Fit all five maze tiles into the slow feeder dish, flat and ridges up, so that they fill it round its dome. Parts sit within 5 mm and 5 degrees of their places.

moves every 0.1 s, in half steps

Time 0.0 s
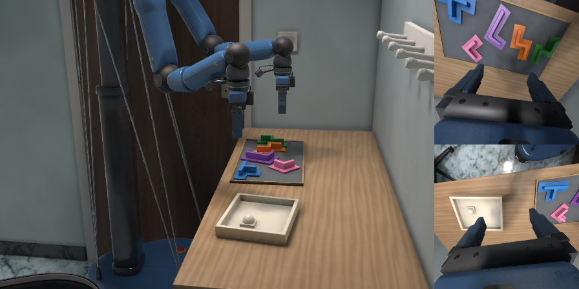C518 R515610633500600500511500599094e459577684 L560617727500600500511500599094e496564775

hold
B500498500
B500494500
B501488499
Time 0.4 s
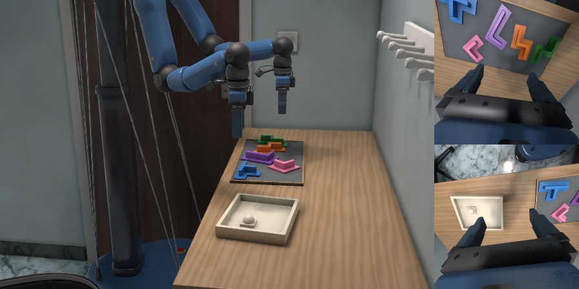C518 R515610632500600499511500599094e459577683 L560617726500600500511500599094e496564774

B502482499
L499500494 B502476499
B502470498
B502465498
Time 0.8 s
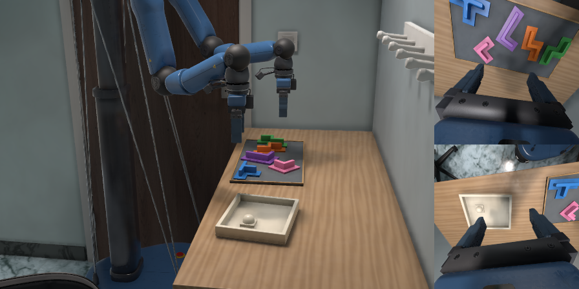C518 R514610619500600500512500599094e459577673 L559617713500600500512500599094e496564764

B502461498
B503457498
B503454497
B503450497
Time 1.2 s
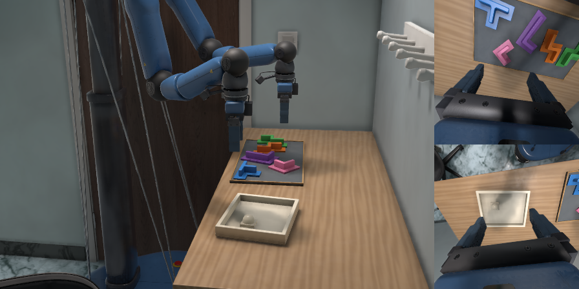C518 R512610602500600500513500599094e457577653 L558617696500600500513500599094e495563744

R500500498 B503447497
B504445497
B504444496
B504443496
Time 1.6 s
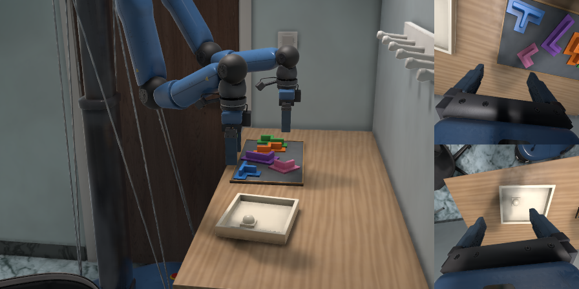C518 R509610573500600500514500599094e455577629 L556617666500600500514500599094e494563719

B504442497
B504443497
B504444497
B503445497
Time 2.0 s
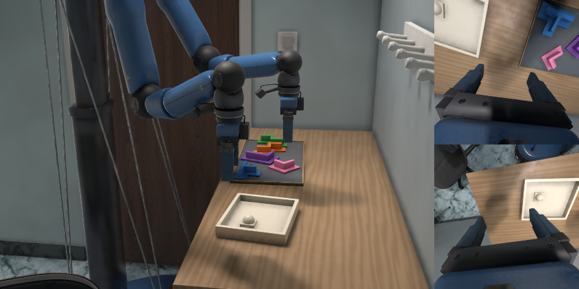C518 R507610549500600500515500599094e452577603 L554617642500600500515500599094e492563693

B503447497
B503450497
B504453497
B503457498
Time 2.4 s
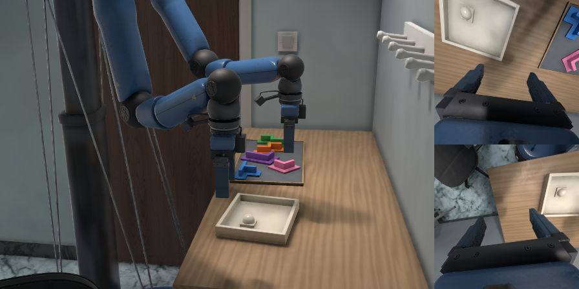C518 R504610526500600500516500599094e450577580 L552617618500600500516500599094e490563669

B503461498
B502466498
B502471498
B502477499
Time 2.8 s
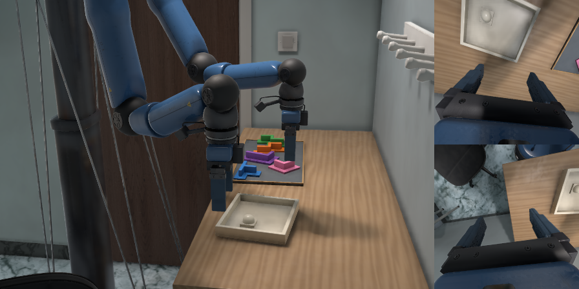C518 R501610508500600500516500599094e448577564 L550617600500600500516500599094e489563653

B501482499
B501488499
B500493499
hold
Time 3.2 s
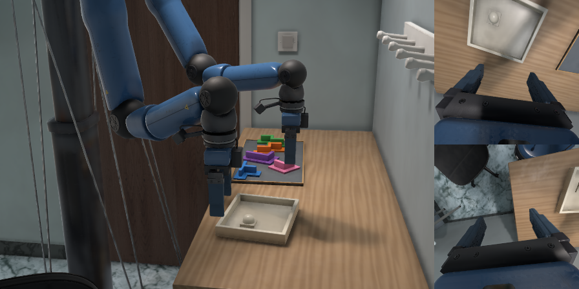C518 R501610503500600500516500599094e447577558 L550617595500600500516500599094e489563647

hold
hold
hold
hold
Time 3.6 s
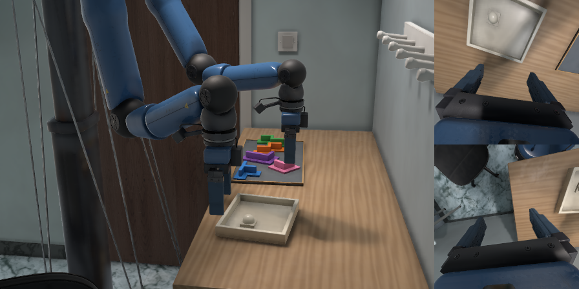C518 R500610504500600500516500599094e447577558 L550617596500600500516500599094e488563647

hold
R500504498 L500504498
R500514500e500516500 L500514500e500514500
R500528502e500532500 L500528502e500534500
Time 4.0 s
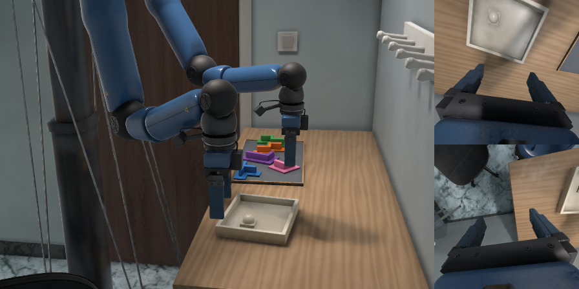C518 R500612504500600500516500599094e447578558 L550620596500600500516500599094e488565647

R500542502e500542502 L500542502e500542500
R500550500e498542502 L500552500e500542500
R500550500e498542502 L500550500e500542500
R500542500e500540500 L500540500e500542500
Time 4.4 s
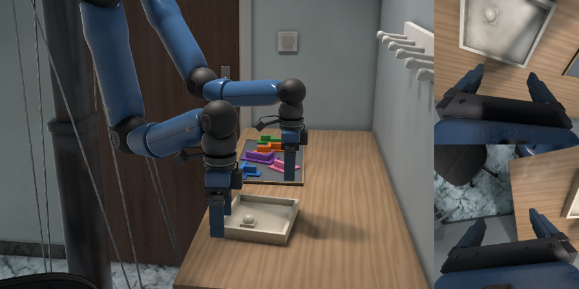C518 R501622504500600500516500599094e447587558 L550630596500600500516500599094e488574647

R500538500e500540500 L500536500e500540500
R498536500e500540500 L500538500e500540500
R500538500e500540500 L500540500e500540500
R500538500e500540500 L500536500e500540500
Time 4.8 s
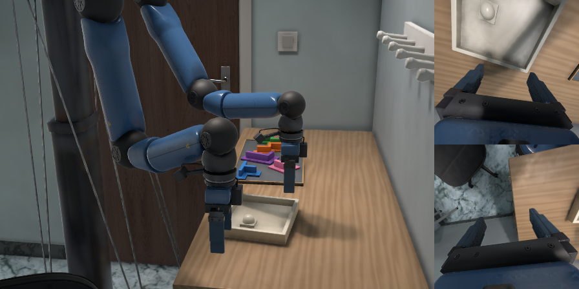C518 R500632504500600500516500599094e447596558 L550639596500600500516500599094e488583647

R500528500e502540498 L500528500e500540500
R500512500e503526497 Le500526500
L498502500
hold
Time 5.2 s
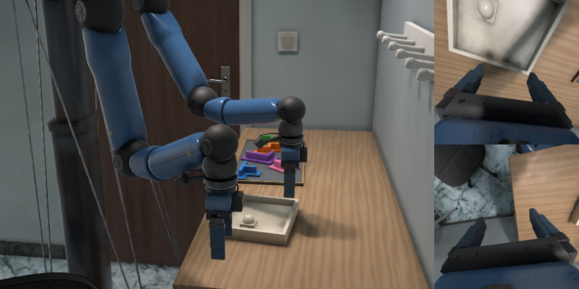C518 R501635504500600500516500599094e447602558 L550642596500600500516500599094e488589647

hold
hold
L498502510500500500460
L495502522500500500460
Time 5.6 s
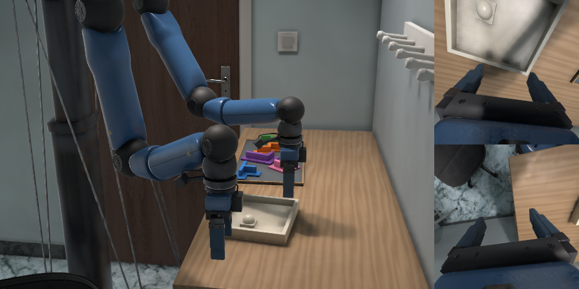C518 R501635504500600500516500599094e447602558 L549642597500600500516500599093e488589648

L488504547500502500460
L480508573500502500460
L474510593500502500460
L472512600500504500473
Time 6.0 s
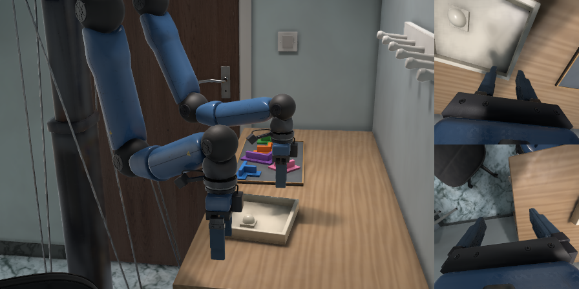C518 R501635504500600500516500599094e447602558 L545644614500600500518500598035e481596657

L471512604500504500500
L472512602502504500500
L470512602502504500500
L472512602
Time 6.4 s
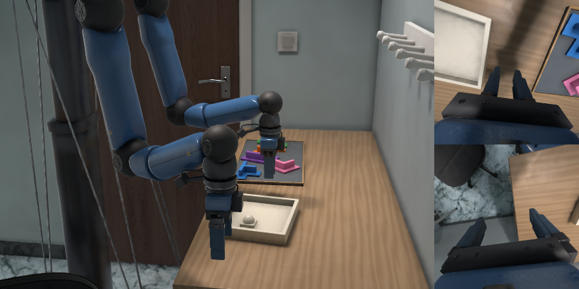C518 R501635504500600500516500599094e447602558 L539647637500600500521500598030e469602670

L472512602500504500500
L471514604
L471514604502504500500
L472512602
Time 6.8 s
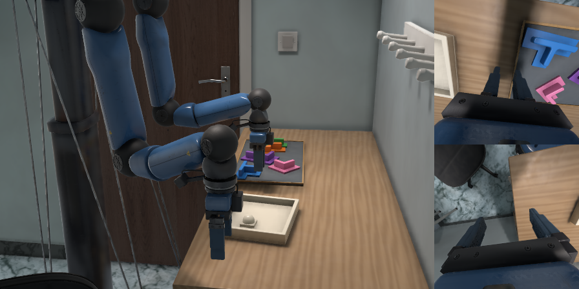C518 R501635504500600500516500599094e447602558 L533649658500600499524501597030e457604678

L473510598502502500500
L476510591502504500500
L480510575
L486508556
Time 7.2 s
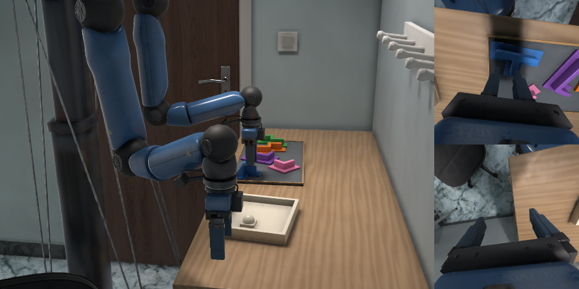C518 R501635504500600500516500599094e447602558 L528652679500600499526500597030e449605680

L493504533
L497502514
L499500506
hold
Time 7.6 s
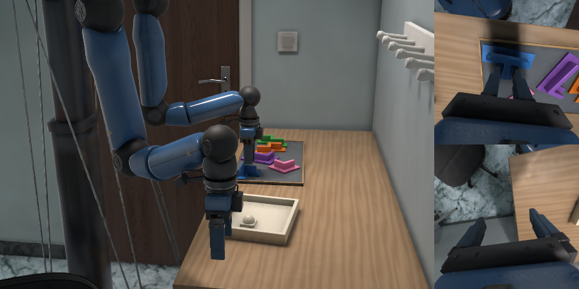C518 R501635504500600500516500599094e447602558 L527652682500600500526500597030e448605680

hold
hold
L500510498500502500500
L500522498
L500530500
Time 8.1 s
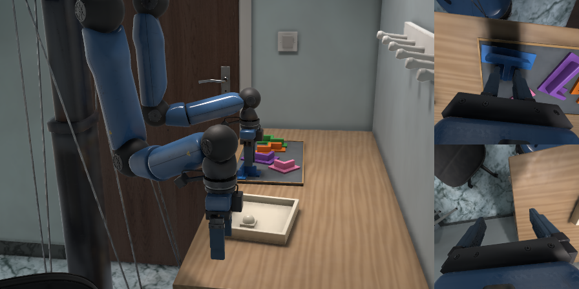C518 R501635504500600500516500599094e447602558 L527654682500600500527500596030e448605680

L500532500
L500526500
L500518500
hold
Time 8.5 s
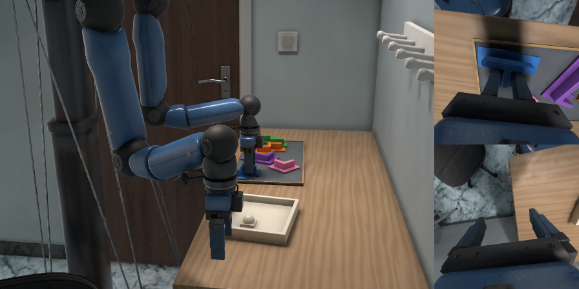C518 R501635504500600500516500599094e447602558 L527660682500600500527500596030e447605680

L498502500
L498500500500500500470
hold
hold
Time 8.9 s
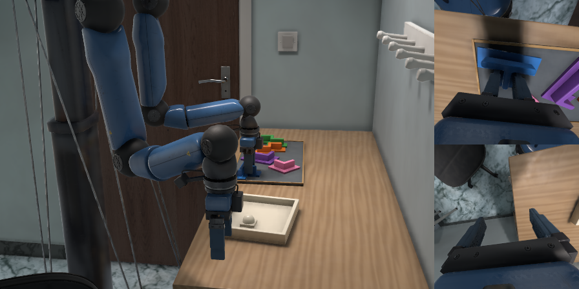C518 R501635504500600500516500599094e447602558 L527660682500600500527500596022e447605680

hold
hold
hold
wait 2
L500488500
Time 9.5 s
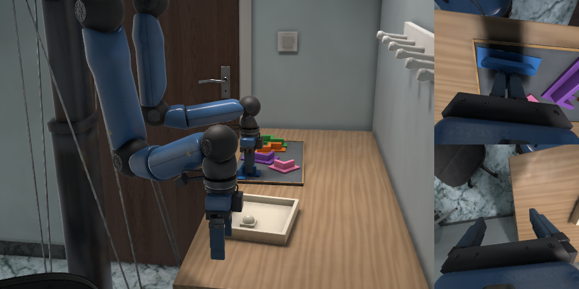C518 R501635504500600500516500599094e447602558 L527660682500600500527500596012e447605680

L500476500
L500464500
L501452496500502500500
L503446486500508500500
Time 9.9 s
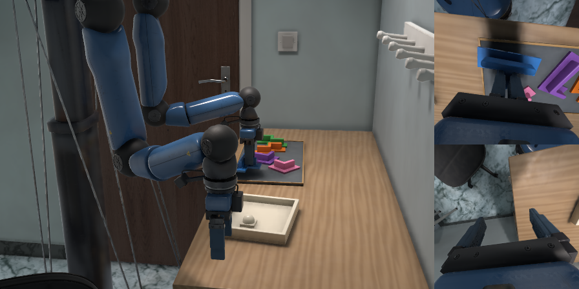C518 R501635504500600500516500599094e447602558 L527651681500600500528500596012e448605680

L504450472500516502500
L505460456500526502500
L508472444500534500500
L509486439500538500500
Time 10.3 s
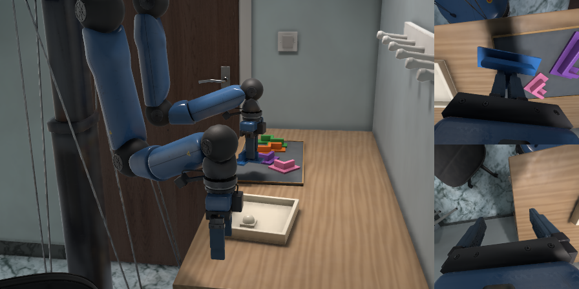C518 R501635504500600500516500599094e447602558 L528644671500600501548499588012e451605680

L509496439498538500500
L509500439498538500500
L508500436498538500500
L508498436500538500500
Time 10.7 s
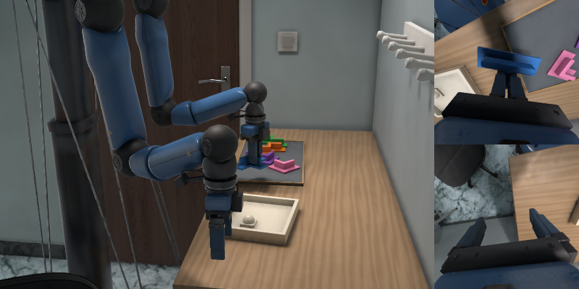C518 R501635504500600500516500599094e447602558 L530643657500600500572500570012e455604679

L509500439500538500500
L509500439498536500500
L509498439498536500500
L509498439500538500500
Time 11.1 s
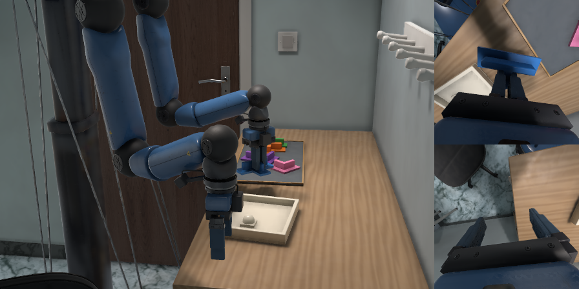C518 R501635504500600500516500599094e447602558 L532643643500600500589500546012e460604675

L508500436500538500500
L508500436498538500500
L509498439498538500500
L509498439500538500500
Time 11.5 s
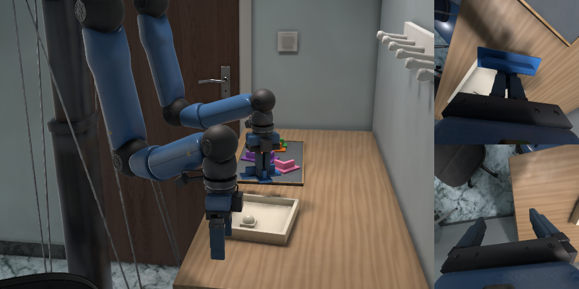C518 R501635504500600500516500599094e447602558 L534643629500600500598500518012e466602670

L510498437500538500500
L508498436500536502500
L507500438500536502500
L509504440498536500500
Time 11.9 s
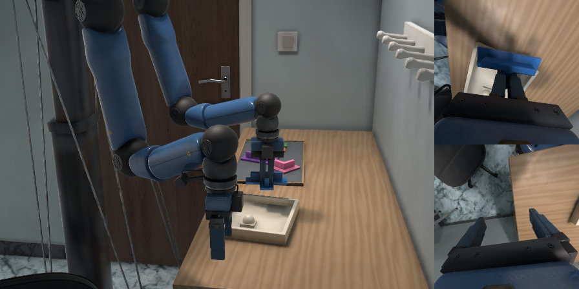C518 R501635504500600500516500599094e447602558 L536644615499600500599501489012e473600663

L508508444498534500500
L505512456498528500500
L505516468498520500500
L502514482500512500500
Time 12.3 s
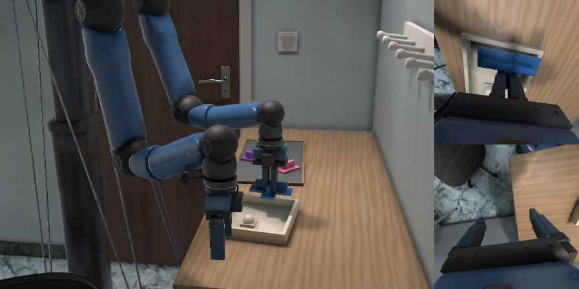C518 R501635504500600500516500599094e447602558 L537647606499600500595501470012e476597657

L500510490
L501508496
L500508500
hold
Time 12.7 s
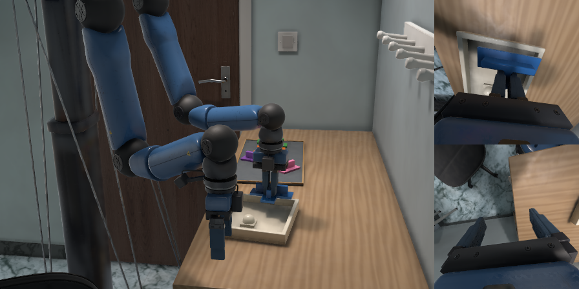C518 R501635504500600500516500599094e447602558 L537649605499600500595501469012e477597657

L500502502
hold
hold
L500500500
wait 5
L500498502
hold
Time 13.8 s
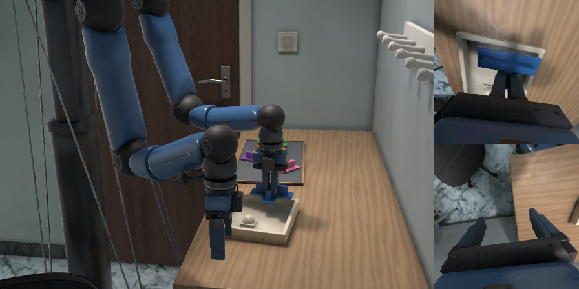C518 R501635504500600500516500599094e447602558 L537649605499600500595501470012e477597657

hold
hold
L498506500500502498500
L498516500
L500524502
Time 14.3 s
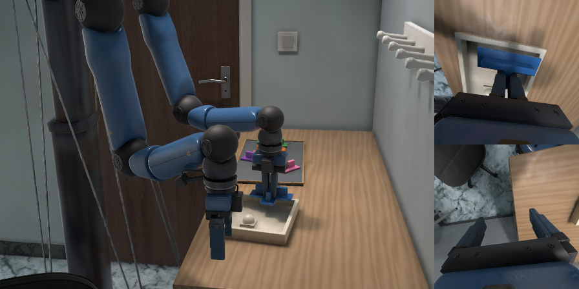C518 R501635504500600500516500599094e447602558 L537651605500600500595500469012e476597657

L502526502
L502522502
L504516501
L504512501
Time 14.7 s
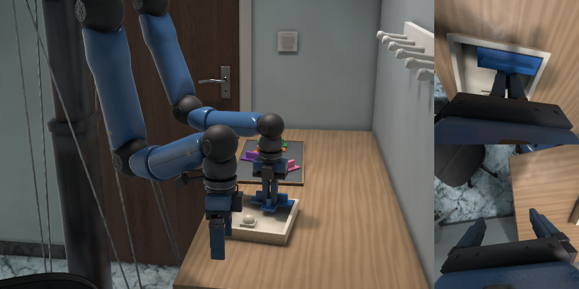C518 R501635504500600500516500599094e447602558 L537656605500600500595500469012e476597657

L502508500
L500508502
L500508500
L500510500
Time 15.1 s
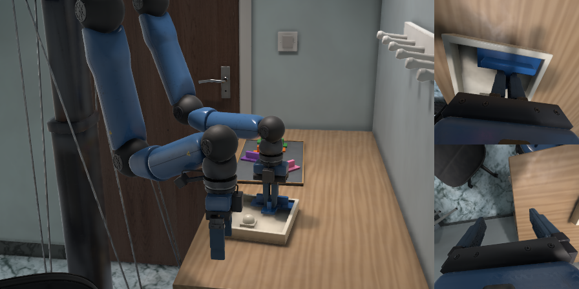C518 R501635504500600500516500599094e447602558 L537658606500600500595500469012e476597657

L500508500
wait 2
L500500500
hold
L500500500500500500510
L500500500500500500506
hold
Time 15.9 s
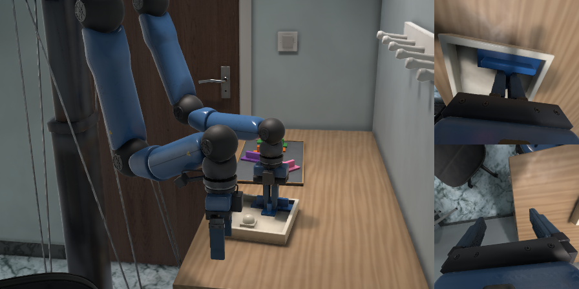C518 R501635504500600500516500599094e447602558 L538659605500600500595500469012e476597657

hold
hold
hold
hold
hold
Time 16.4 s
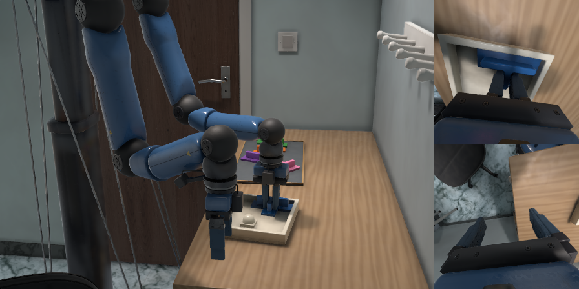C518 R501635504500600500516500599094e447602558 L538660605500600500595500469018e476597657

L500492502
L500482502
L500470502
L499460504500498500500
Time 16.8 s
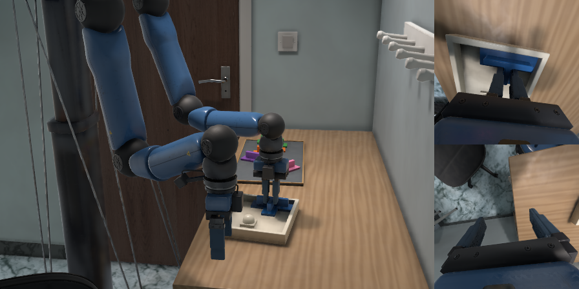C518 R501635504500600500516500599094e447602558 L538656606500600500595500469018e476597657

L499458522500492500500
L499460545500484500512
L497468569500476502500
L498478587500470502500
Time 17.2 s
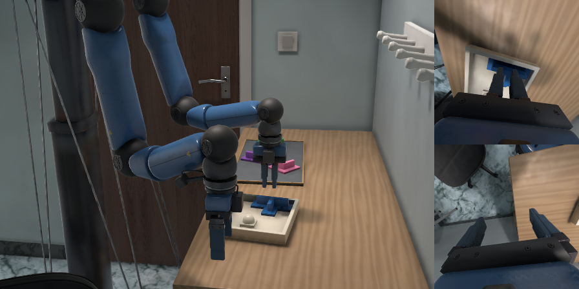C518 R501635504500600500516500599094e447602558 L538647618500600500599500483018e474599662

L497490598500466500500
L499498600502466500500
L499500600502466500500
L497500600500464500500
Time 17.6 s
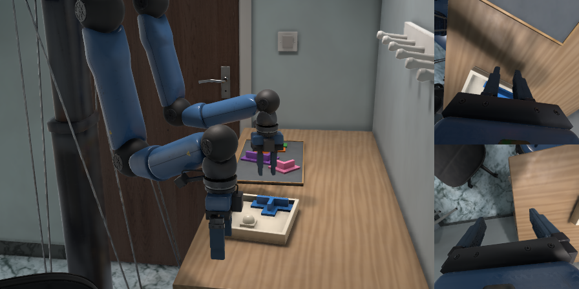C518 R501635504500600500516500599094e447602558 L537646640500600499600500510030e467602672

L497500598500466500500
L499502598502466500500
L499502600502466500500
L499500600502466500500
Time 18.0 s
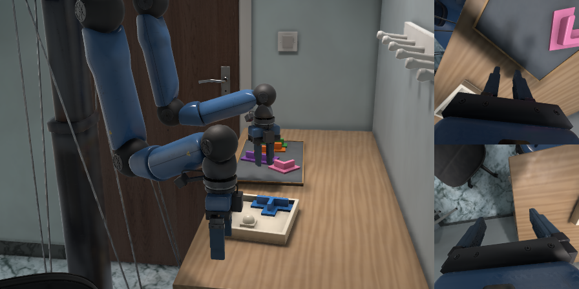C518 R501635504500600500516500599094e447602558 L537646662500600499593500536030e461604677

L499500600502464500500
L497500600502464500500
L497500598502466500500
L499500598502466500500
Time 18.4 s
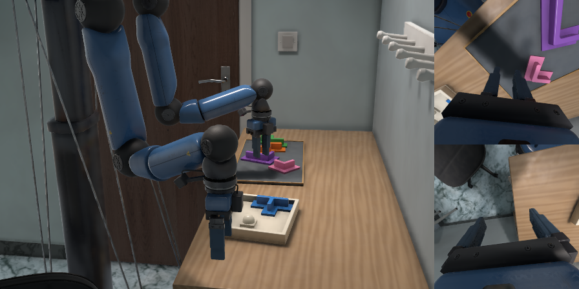C518 R501635504500600500516500599094e447602558 L537646684500600499580501560030e459604680

L501502600502466500500
L499508598500466500500
L500512594500468498500
L501516590502470498500
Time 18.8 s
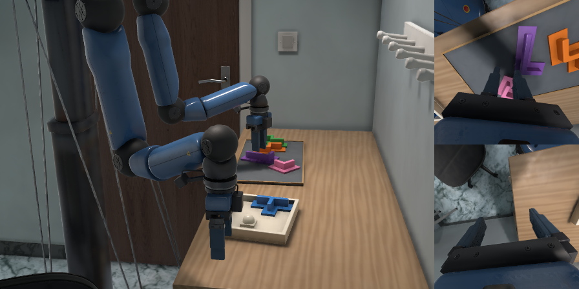C518 R501635504500600500516500599094e447602558 L537648706500600499562500578030e461604683

L499518573502474500500
L499516553502482500500
L502512531502490500500
L501510515502494500500
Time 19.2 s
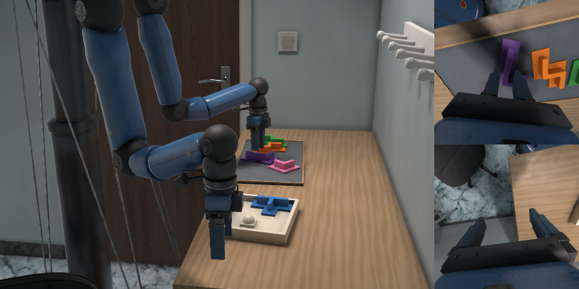C518 R501635504500600500516500599094e447602558 L537651716500600500552500585030e463603686

hold
hold
hold
L500510500
L500520500
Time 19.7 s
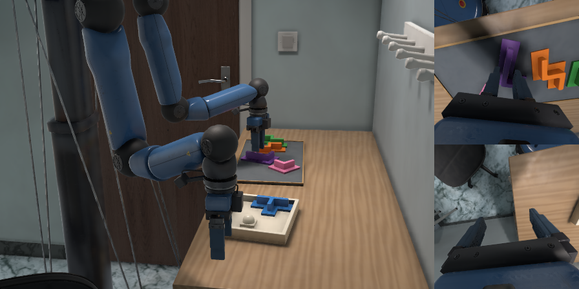C518 R501635504500600500516500599094e447602558 L537653716500600500552500586030e463603686

L498528500
L498534500
L500528500
L500518500
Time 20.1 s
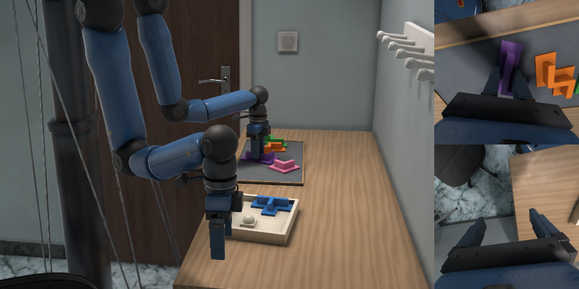C518 R501635504500600500516500599094e447602558 L537659716500600500552500586030e463603686

hold
hold
L500500500500500500470
hold
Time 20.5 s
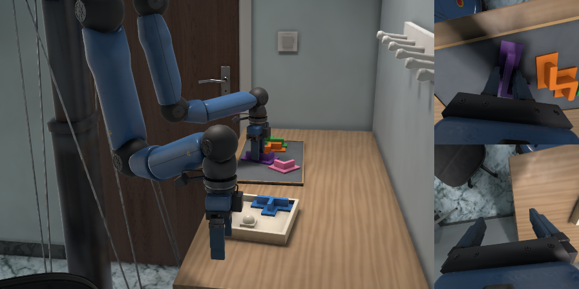C518 R501635504500600500516500599094e447602558 L537660716500600500552500586030e463603686

hold
L500498500
hold
hold
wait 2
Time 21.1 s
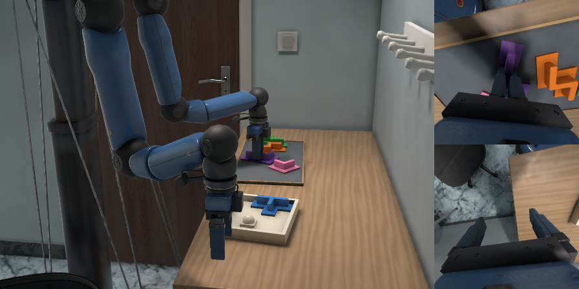C518 R501635504500600500516500599094e447602558 L537660716500600500552500586012e463603686

L500488500
L500476500
L498464498
L497452493500502500500
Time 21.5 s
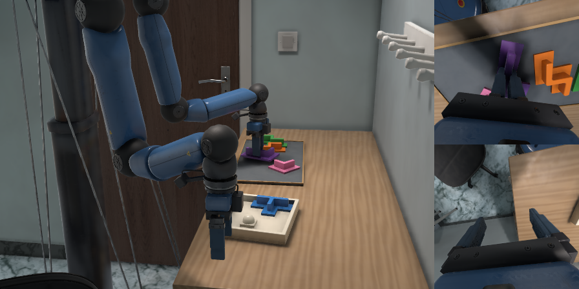C518 R501635504500600500516500599094e447602558 L537657716500600500552500586012e463603686

L495448476500508500500
L491450455500514500500
L487460428498522500500
L481472406498528500500
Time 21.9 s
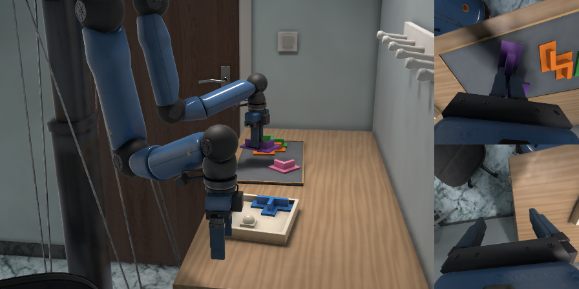C518 R501635504500600500516500599094e447602558 L535645706500600500561500580012e460604684

L479486397500530500500
L479496395500530500500
L479500395498532502500
L479500395498532502500
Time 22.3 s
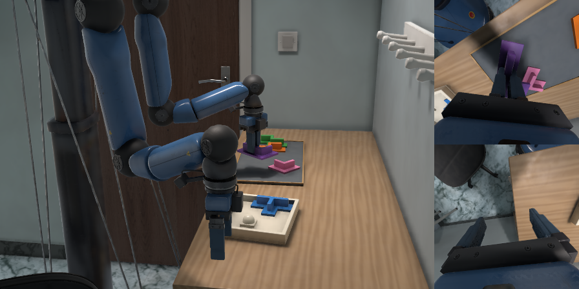C518 R500635504500600500516500599094e447602558 L530643683500600501578499563012e453604680

L479500395498532500500
L480502393498532500500
L480500393498530500500
L480500393498530500500
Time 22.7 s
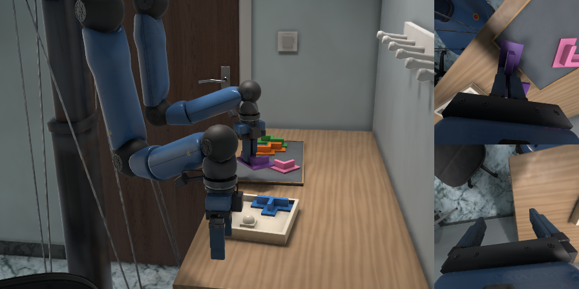C518 R501635504500600500516500599094e447602558 L525643660500600500590499543012e450605680

L480500393498532500500
L480500393498532502500
L480500393498532502500
L480502393498532500500
